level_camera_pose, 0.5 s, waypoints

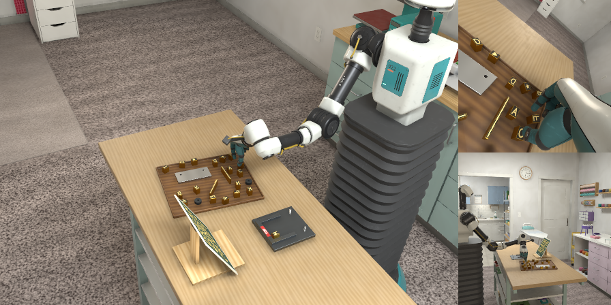R 78 1133 1422, 0 100 -1, -39 0 92, 17, tips 15 25 125, 15 69 126, 6 43 74, -10 40 66, -22 39 59. Base. Camera 1204, 3 61 79, 100 -4 0
R519783605500600499461500592017t500500500i500500500m500500500r500500500l500500500 B500500500

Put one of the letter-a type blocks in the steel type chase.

R519783606500600499461500592017i500499500l501500500 B503503488
